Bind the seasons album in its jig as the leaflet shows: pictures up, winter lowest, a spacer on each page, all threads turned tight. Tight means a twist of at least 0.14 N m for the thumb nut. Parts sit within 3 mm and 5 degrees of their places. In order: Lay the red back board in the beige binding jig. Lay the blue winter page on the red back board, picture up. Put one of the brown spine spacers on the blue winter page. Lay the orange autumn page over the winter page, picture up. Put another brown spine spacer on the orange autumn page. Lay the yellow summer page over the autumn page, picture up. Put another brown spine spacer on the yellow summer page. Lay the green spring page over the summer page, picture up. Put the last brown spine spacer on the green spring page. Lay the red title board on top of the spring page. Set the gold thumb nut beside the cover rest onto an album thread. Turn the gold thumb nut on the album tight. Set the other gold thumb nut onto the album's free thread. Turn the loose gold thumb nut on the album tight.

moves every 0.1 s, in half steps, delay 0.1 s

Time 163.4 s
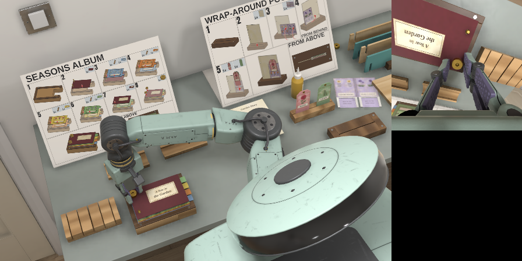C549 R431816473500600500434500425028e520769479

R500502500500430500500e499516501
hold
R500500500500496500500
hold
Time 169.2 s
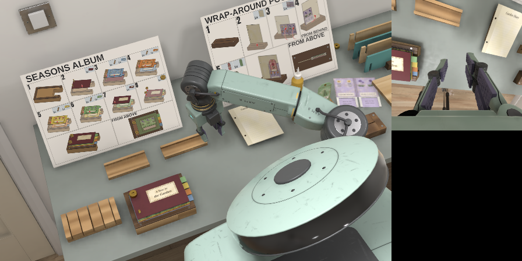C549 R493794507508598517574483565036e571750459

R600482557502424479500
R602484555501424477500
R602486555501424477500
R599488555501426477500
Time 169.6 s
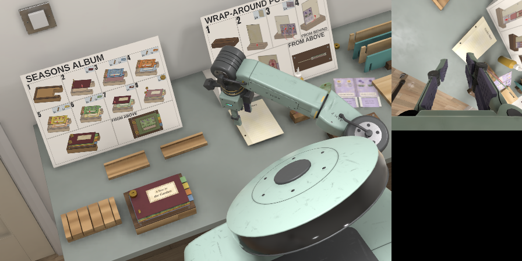C549 R515790519511597523527475593036e580752452

R602492555499426476500
R599496555498428474500
R599498555499428473500
R599498555499428473500
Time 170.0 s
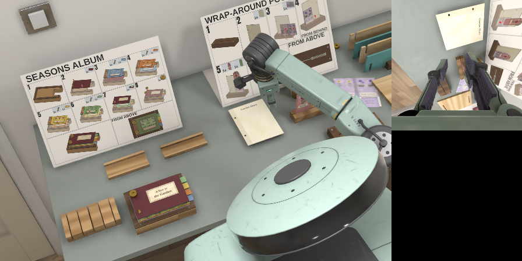C549 R536788531513595528472476593036e585753446

R603498557499428470500
R603498557498428469500
R600498557497428467500
R599498555498438472500
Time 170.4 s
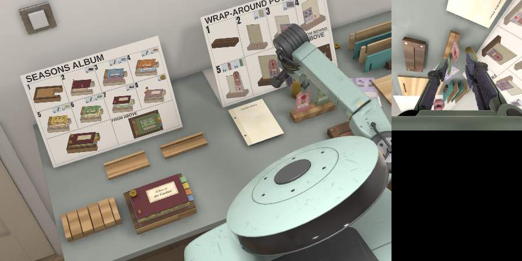C549 R557788543516592534426489566036e588754444

R600498557501456477500
R588500549505474485500
R561500536
R536498521504498496500
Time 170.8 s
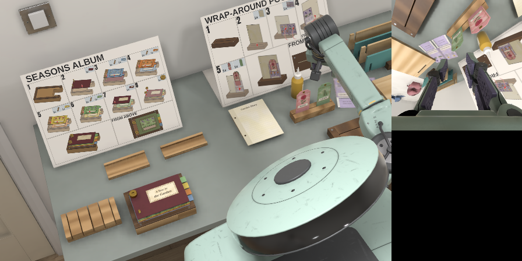C549 R577788553519590539409500542036e588755444

R512498510
hold
hold
hold
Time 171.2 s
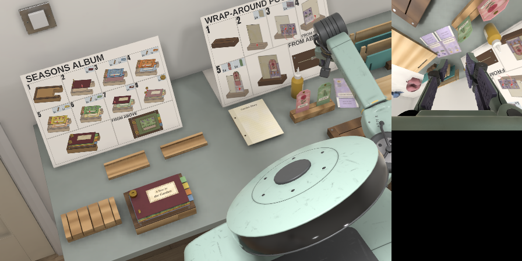C549 R580788555520589541409501542036e587755445

hold
hold
R499500499 B500499500
R497500497 B501498500
R496500496 B501497500
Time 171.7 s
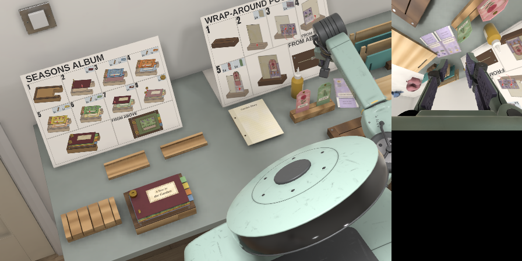C549 R580788555520589541409501542036e588755445

R494502497 B501497500
R493500496e503510500 B501497500
R495500494e503506500 B501496500
R493500493 B502495500
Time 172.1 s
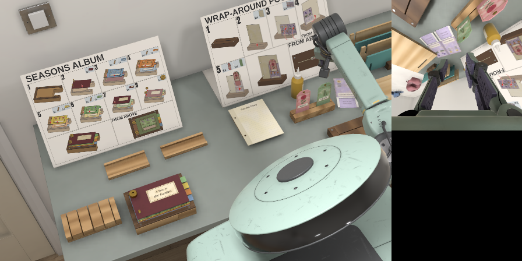C549 R580788555520589541409501542036e590756445

R493500493 B502494500
R490500493 B502494500
R489500491 B502494500
R489498488 B502493500
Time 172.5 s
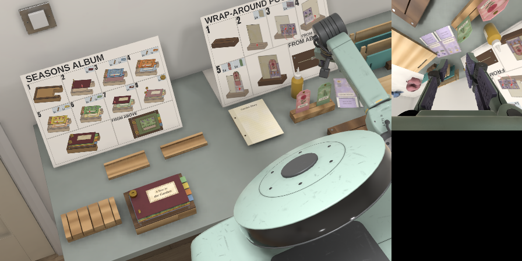C549 R580788555520589541409501542036e592756446

R488500490 B503492500
R488500490 B503492500
R486500488 B503492500
R485500487 B503491500
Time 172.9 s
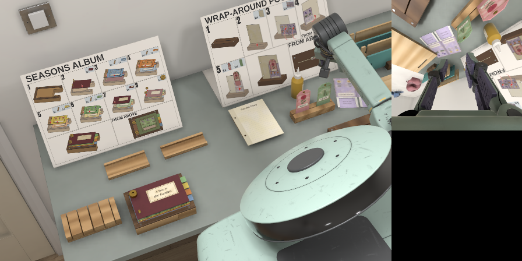C549 R580788555520589541409501542036e596755447

R486500485 B503490500
R485502487 B503490500
R483500485 B504490500
R482500484 B504489500
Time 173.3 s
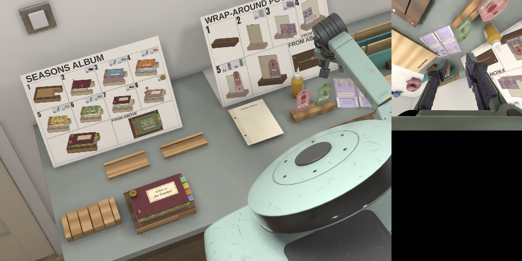C549 R580788555520589541409501542036e600755448

R482502484 B504488500
R482500484 B504488500
R482500484 B504488500
R478500482 B504487500
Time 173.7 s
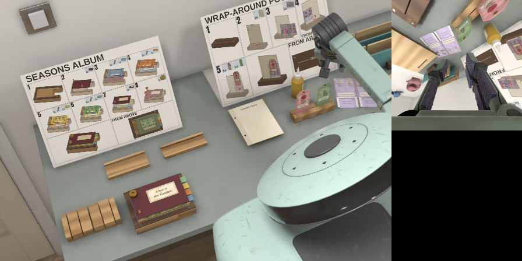C549 R580788555520589541409501542036e605754450

R479500481 B505487500
R479500481 B505487499
R477500481 B505486499
R475500479 B505485500
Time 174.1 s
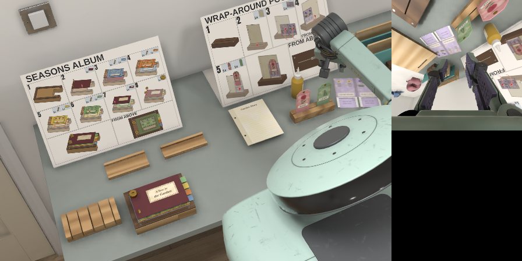C549 R580788555520589541409501542036e610754453

R478500480 B505485500
R478500480 B505485500
R477500478 B505485500
R477500478 B505485500
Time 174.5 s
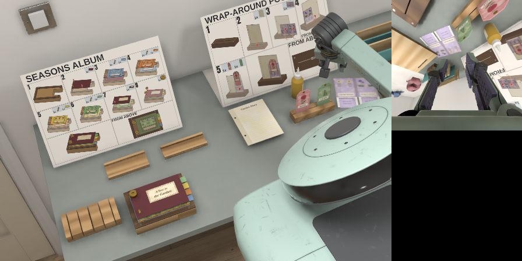C549 R580788555520589541409501542036e616753456

R475500479 B505485500
R474500478e501502499 B506484500
R474500478e501502499 B506484500
R475500477e501502499 B506484500
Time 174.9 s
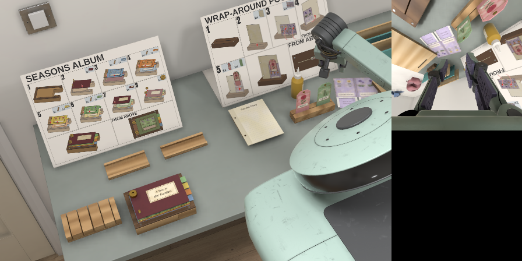C549 R580788555520589541409501542036e622753460

R475500477e502496496 B505483500
R475500477e500496497 B505483500
R472500477 B506483500
R472502477 B506484500
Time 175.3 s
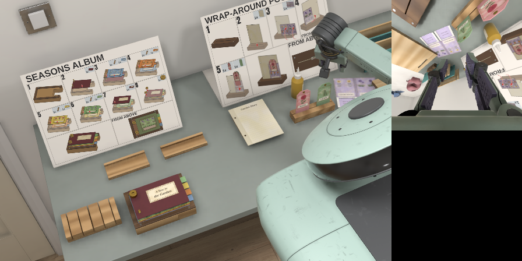C549 R580788555520589541409501542036e627752464

R471500475 B506483500
R475500477 B506483500
R475500477 B506482500
R472500477 B506482500
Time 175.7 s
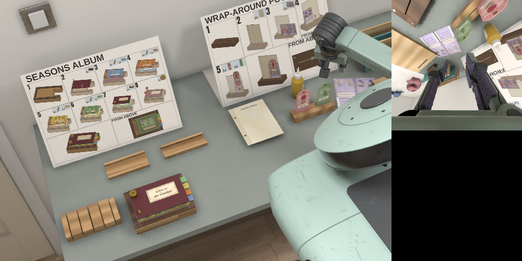C549 R580788555520589541409501542036e633751469

R472500477 B506483500
R471500475 B506483500
R472502477 B506483500
R472500477 B506483499
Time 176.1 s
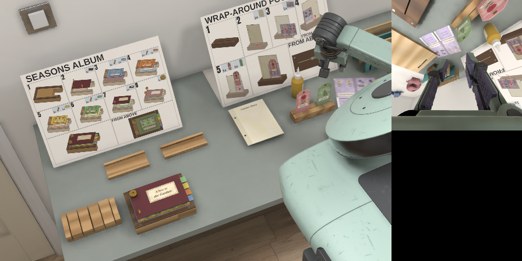C549 R580788555520589541409501542036e638749475

R472500477 B506483499
R471500475 B506483500
R474500475 B506483500
R475500477 B505483500
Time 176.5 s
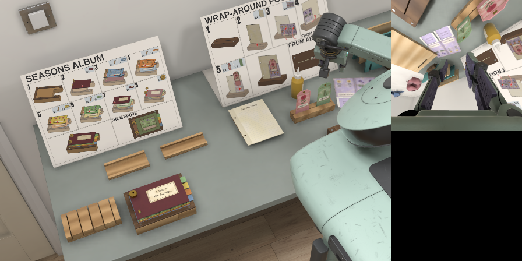C549 R580788555520589541409501542036e642748481

R475500477 B505483500
R474500478 B505484500
R474500478 B506484500
R472500477 B506484500
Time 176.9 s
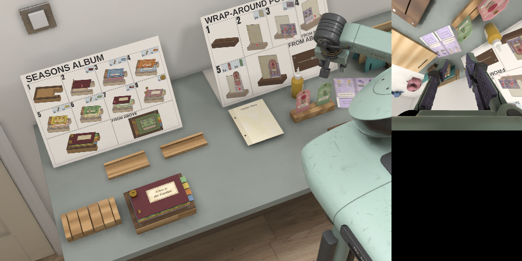C549 R580788555520589541410501543036e646746487

R475500477 B506484500
R477500478 B505484500
R475500479 B505484500
R475500479 B505485500
